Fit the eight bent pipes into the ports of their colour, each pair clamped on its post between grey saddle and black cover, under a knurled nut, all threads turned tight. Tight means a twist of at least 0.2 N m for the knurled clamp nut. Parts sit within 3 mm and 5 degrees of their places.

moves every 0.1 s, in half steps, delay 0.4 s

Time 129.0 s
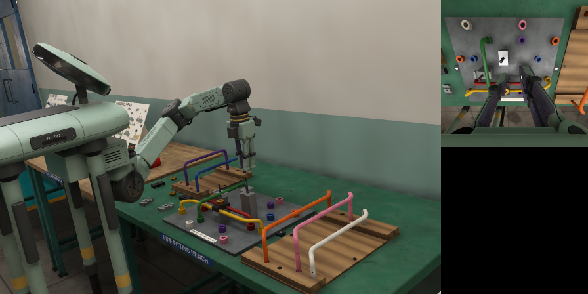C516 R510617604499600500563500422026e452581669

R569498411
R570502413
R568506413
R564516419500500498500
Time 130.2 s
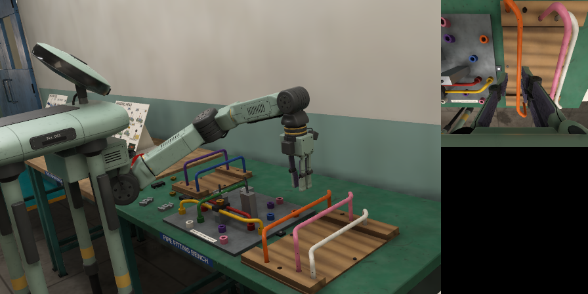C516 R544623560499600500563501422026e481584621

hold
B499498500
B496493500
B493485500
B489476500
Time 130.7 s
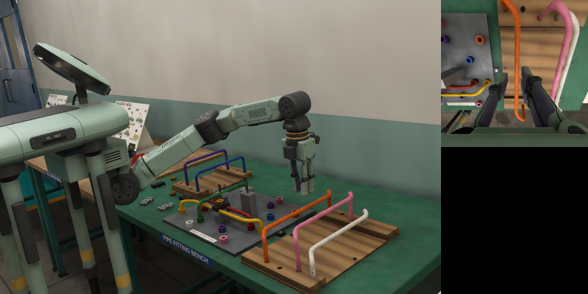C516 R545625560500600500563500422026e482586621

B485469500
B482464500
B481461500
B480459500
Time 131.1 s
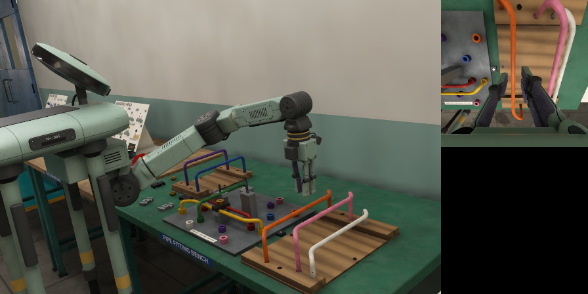C516 R546625556500600500563500422026e482586618

B481460500
B482462500
B484467500
B486472500
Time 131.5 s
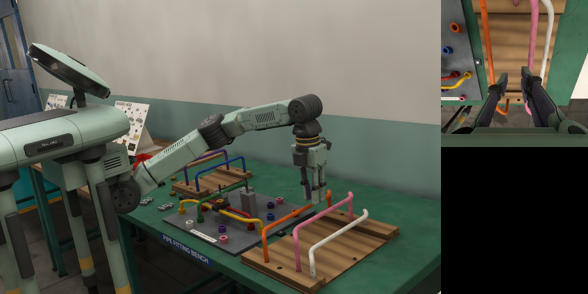C516 R550625537500600500563500422026e487586598

B490480500
B494488500
hold
hold
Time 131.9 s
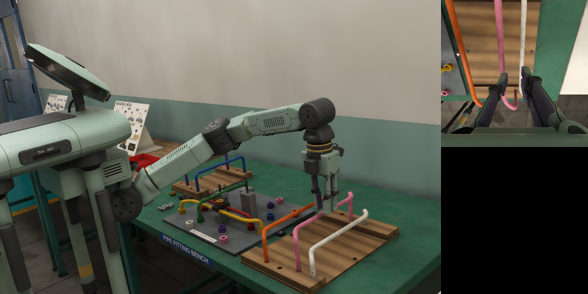C516 R554625522500600500563500422026e491586583

hold
hold
hold
R500496500
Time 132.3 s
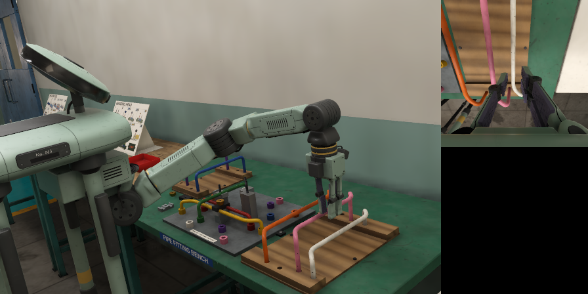C516 R555625519500600500563500422026e491586580

R500496502
R500518504
R502544504
R502558504
R500554502
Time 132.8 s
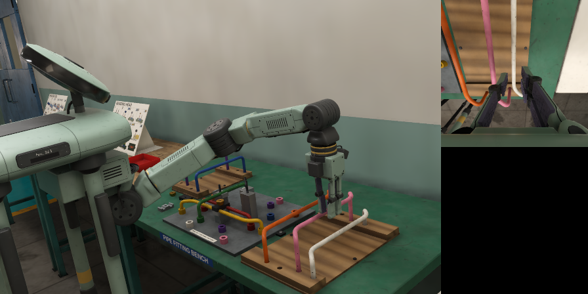C516 R555625519500600500563500422026e491586580

R500540500
R500524500
R500512500
hold
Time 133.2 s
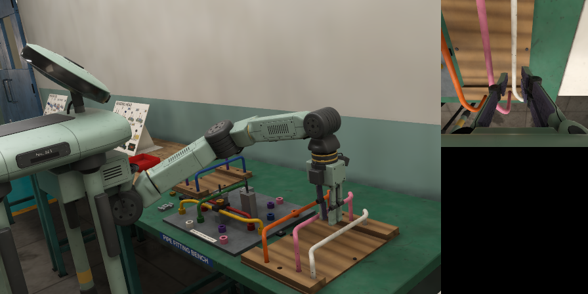C516 R555632519500600500563500422026e492588582

hold
hold
hold
R500508500
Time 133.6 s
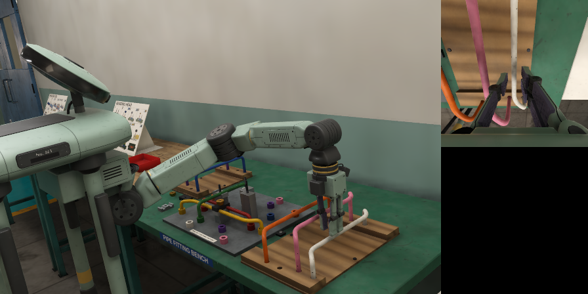C516 R555638519500600500563500422026e493591584

R500516502
R500526502
R502530502
R500526500
R500516500
R500508500
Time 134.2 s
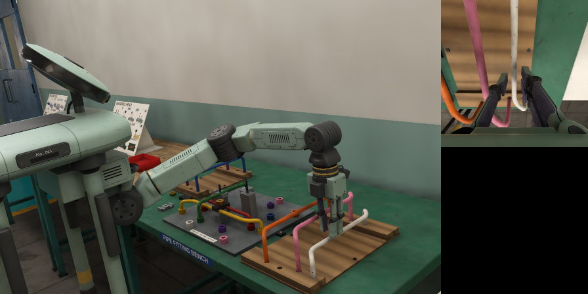C516 R555640520500600500563500422026e493591584

hold
hold
R500500500500500500474
hold
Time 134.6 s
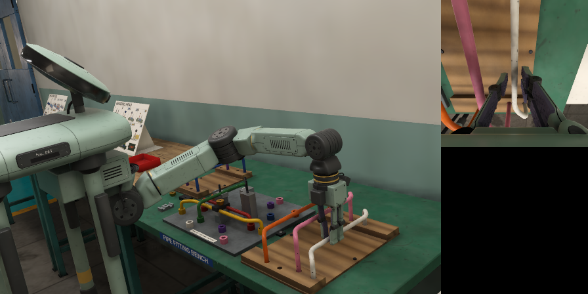C516 R555644520500600500563500422026e493594586

hold
hold
hold
hold
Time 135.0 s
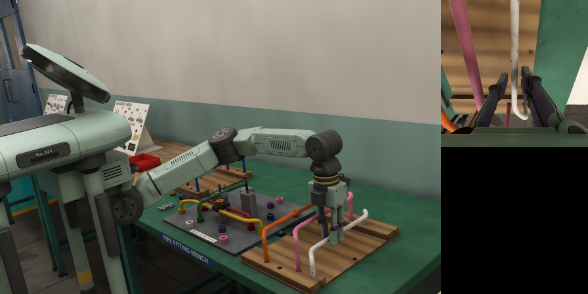C516 R555645520500600500563500422022e494594586

hold
hold
hold
hold
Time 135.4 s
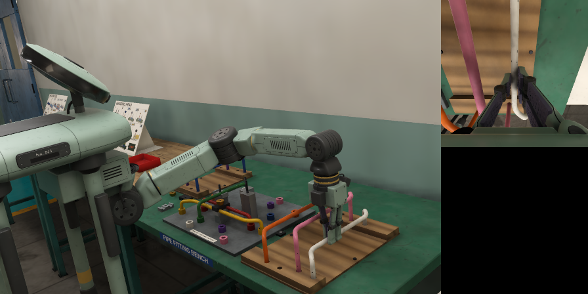C516 R555645520500600500563500422011e494594586

R500488500
R498474500
R498454498
R500438500
R500416500
